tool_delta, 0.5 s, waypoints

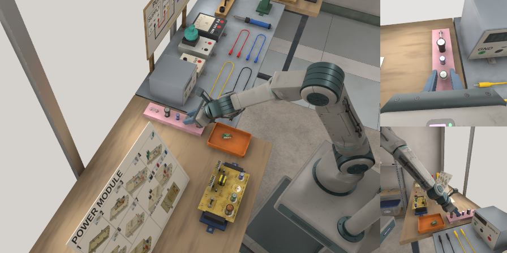R 42 1092 814, -62 74 26, 38 0 92, 30. Camera 1140, 4 82 58, 100 -5 0

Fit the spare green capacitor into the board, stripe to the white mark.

R508500491500500500470
